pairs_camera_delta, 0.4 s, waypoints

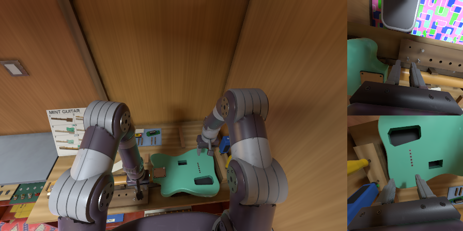R 164 193 787, 0 71 70, -99 7 -8, 54. L -156 348 730, 0 72 70, -99 7 -7, 26. Base. Camera 847, 0 -72 -70

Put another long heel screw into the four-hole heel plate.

R: position x=+0 y=+0 z=+0 | L: position x=-7 y=+28 z=+20 rotation rx=-0.1 ry=+0.2 rz=+0.6 | base forward=+0 left=+0 turn_left=+0.0
